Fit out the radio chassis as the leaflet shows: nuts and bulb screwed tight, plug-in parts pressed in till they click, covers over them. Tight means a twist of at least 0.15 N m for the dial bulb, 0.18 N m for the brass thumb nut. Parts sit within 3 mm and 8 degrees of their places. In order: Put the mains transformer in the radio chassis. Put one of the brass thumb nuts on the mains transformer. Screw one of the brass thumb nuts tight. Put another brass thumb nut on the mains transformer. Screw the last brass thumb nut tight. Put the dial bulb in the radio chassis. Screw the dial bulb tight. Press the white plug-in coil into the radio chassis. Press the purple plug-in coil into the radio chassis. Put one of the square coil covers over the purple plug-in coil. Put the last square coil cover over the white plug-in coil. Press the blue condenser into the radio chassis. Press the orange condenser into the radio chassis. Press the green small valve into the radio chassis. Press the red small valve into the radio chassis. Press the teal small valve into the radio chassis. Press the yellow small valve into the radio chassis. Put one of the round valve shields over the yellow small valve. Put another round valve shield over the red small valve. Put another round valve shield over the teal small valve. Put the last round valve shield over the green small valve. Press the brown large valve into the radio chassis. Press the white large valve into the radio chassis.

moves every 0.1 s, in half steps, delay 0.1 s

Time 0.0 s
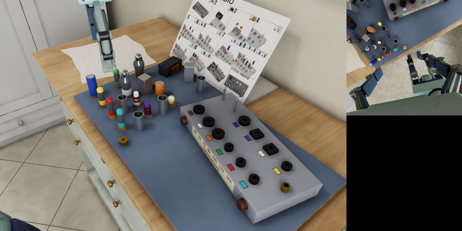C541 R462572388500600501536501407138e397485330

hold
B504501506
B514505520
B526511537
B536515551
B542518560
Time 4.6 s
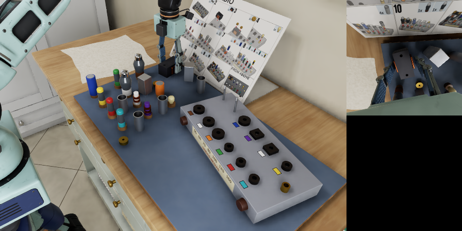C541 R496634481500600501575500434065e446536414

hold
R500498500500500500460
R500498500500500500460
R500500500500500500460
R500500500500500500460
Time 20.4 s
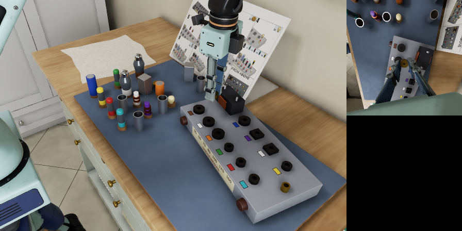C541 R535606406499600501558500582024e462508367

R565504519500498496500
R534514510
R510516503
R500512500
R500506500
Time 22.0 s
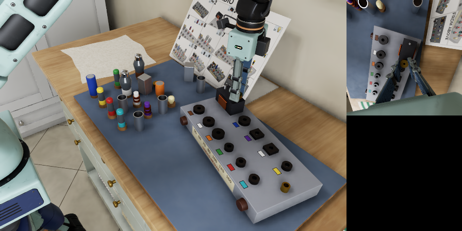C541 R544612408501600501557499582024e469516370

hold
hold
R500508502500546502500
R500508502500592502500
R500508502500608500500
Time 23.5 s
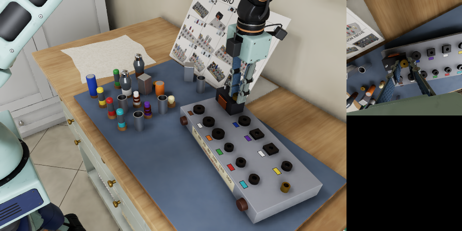C541 R544613408501600501525501403024e463519385

R498506500500608500500
R498506500500608500500
R498506500500608502500
R498506500500610500500
R498506500500610500500e491514528
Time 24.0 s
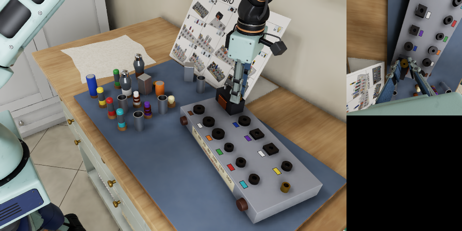C541 R544613408501600501431501427024e461521390

R498506500500610502500
R498506500500608500500
R498506502500610500500
R498506502500610502500
R498504502500608502500
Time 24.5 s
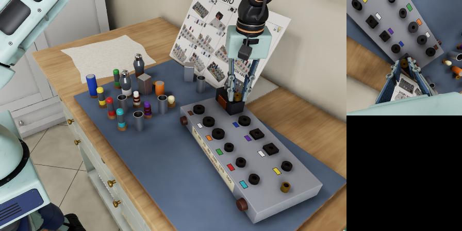C541 R544613408501600501402501521024e459525396

R498504502500610502500e493522526
R498504502500610502500
R498504502500602502500
R498502502500564500500
hold
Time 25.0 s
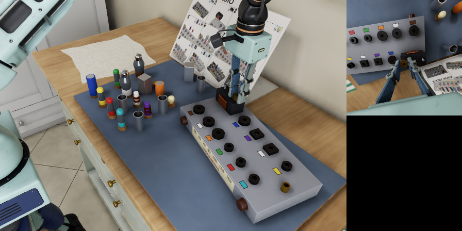C541 R544613408501600501461500592024e457529401

hold
hold
R500502502500502502514
hold
R498502502502500500500
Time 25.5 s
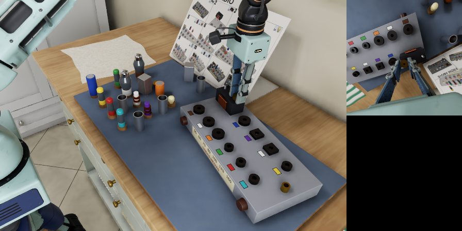C541 R544614408500600500466500594031e457529401

hold
R500500498
hold
R502500500500476500500
R500500500500432500500
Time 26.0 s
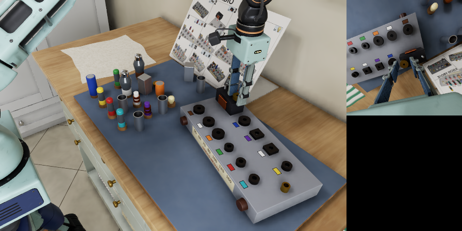C541 R544614408500600501452499588038e457528401

R500500500500402500500
R500498500500394500500
R500498500500392498500e503486484
R502500500500392498500
R500500500500394500500
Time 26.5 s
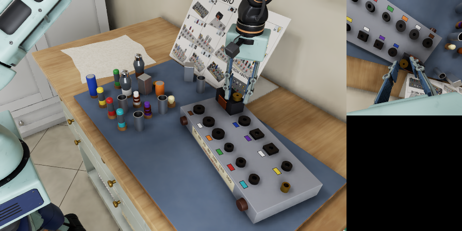C541 R544614408500600501400500507038e459525396

R500500500500394500500
R500498498500392500500
R500500500500392500500
R502500500502394500500
R500500500500394500500e507490482
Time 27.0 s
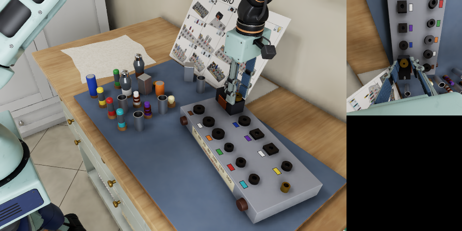C541 R544614408500600501442501419038e461521389

R500500500500392500500
R498500502500392500500
R500500498500394500500
R500500498500394500500
R500500500502392500500
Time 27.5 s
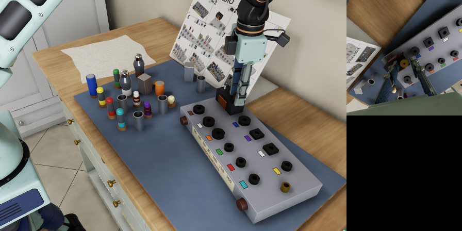C541 R544614408500600500530500405038e463518383

R500500500502394500500
R500500500500392500500e507496484
R500500500500394500500
R500500502500392500500
R502498500500392498500
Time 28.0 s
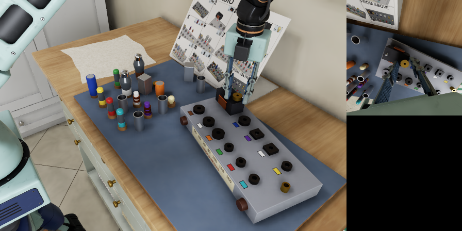C541 R544614408500600501597500476038e466517378

R500498500500394500500
R498500500500392500500
R500502500500394500500
R500500500502392500500
R500500500502404500500
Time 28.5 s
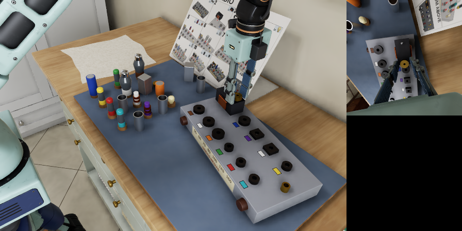C541 R544613408500600501565499576038e469516371

R500500500500428500500
R500500500500458500500
R500500500500482500500
hold
R500500500500500500500
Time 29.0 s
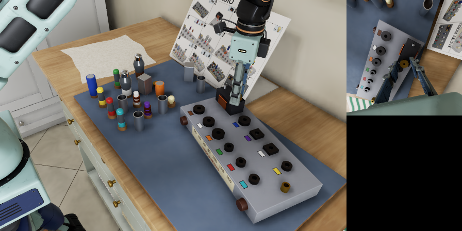C541 R544613408500600501542499591038e470516369

R500500500500500500462
hold
hold
hold
hold
hold
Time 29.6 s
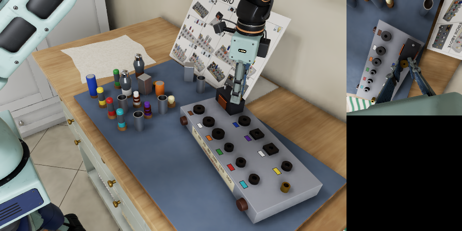C541 R544613408500600501542499591024e470516369

R500500500500524500500
R500500500500566500500
R500500500500594500500
R500500500500600500500e487500527
R500500500500602500500
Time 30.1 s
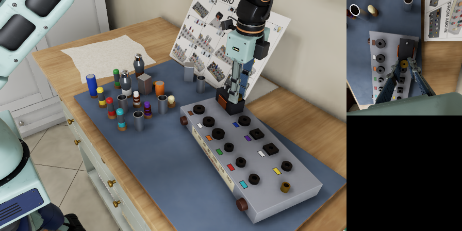C541 R544613408501600501587499550024e468516373

R500500500500604500500
R500500500500604502500
R500500500500602502500
R498500500500602500500
R498500500500602502500
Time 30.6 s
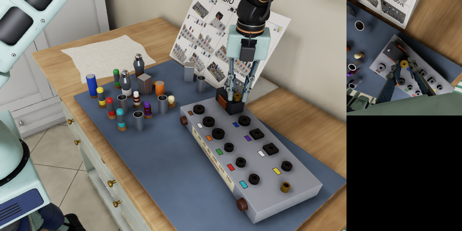C541 R544613408501600501594500465024e465517379

R498500500500604502500
R498500500500604502500
R498500500500602502500
R498500500500602502500
R498500500500604502500e491512528
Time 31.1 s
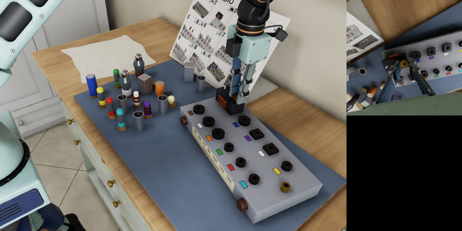C541 R544613408501600501522501402024e463518384

R498500500500602502500
R498500502500602500500
R498500502500604500500
R498500502500602502500
R498500502500604502500
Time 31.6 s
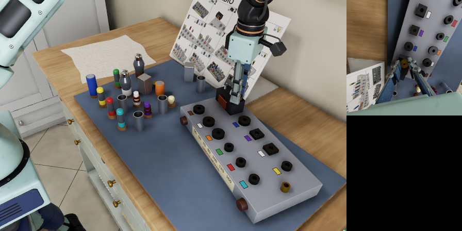C541 R544614408501600501432501427024e461521391

R498500502500604500500
R498500502500604500500
R498500502500602502500
R500500502500602502500e493520524
R500500502500602500500
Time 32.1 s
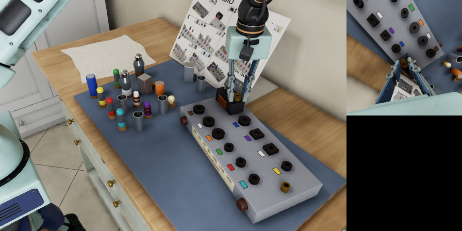C541 R544614408501600501401501517024e459525397

R500500502500602500500
R500500502502604502500
R500500502500604500500
R500500502500580500500
R500500502502536500500
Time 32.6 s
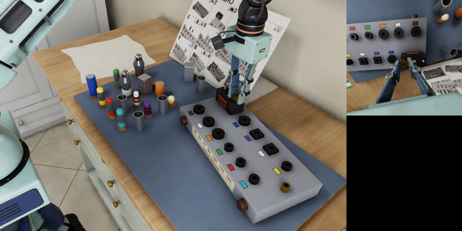C541 R544614408501600501462500592024e457529401

hold
hold
R500500502500500500514
hold
hold
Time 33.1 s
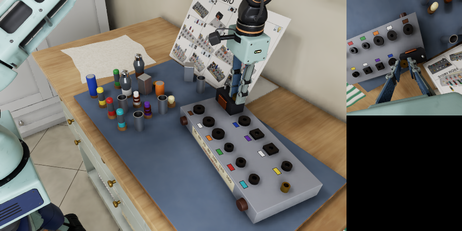C541 R544614408501600500466500594030e457529401

hold
R500500498502492500500
R500500498500454500500
R500500498500414500500e505490488
R500500500500396500500
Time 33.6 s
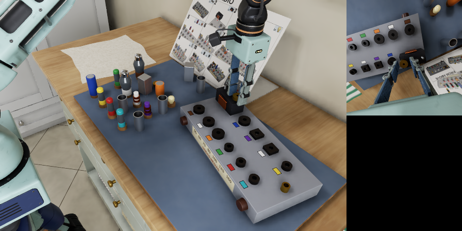C541 R544614408501600501436500577038e458528400

R502500498500394500500
R500500500500392500500
R500498500500392500500
R500500500500392500500
R502500498502392500500
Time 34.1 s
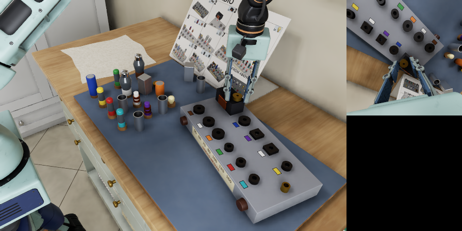C541 R544614408500600501400500496038e460523394

R500500500502394500500e505488482
R500498500500394500500
R498500500500394500500
R500500500500394500500
R500500500500394500500
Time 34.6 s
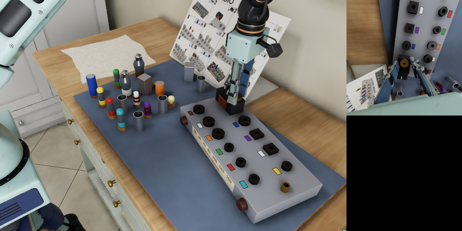C541 R544614408500600501459501409038e462520388

R500500500500392498500
R500500500502394500500
R500500500500392500500
R502500500500394500500
R498500500500392500500e507496482
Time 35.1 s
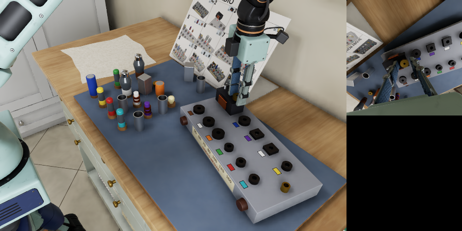C541 R544614408500600501558500418038e464518381

R500500498500394500500
R500500500500392500500
R500498500500392500500
R500500500500394500500
R500500500502394500500
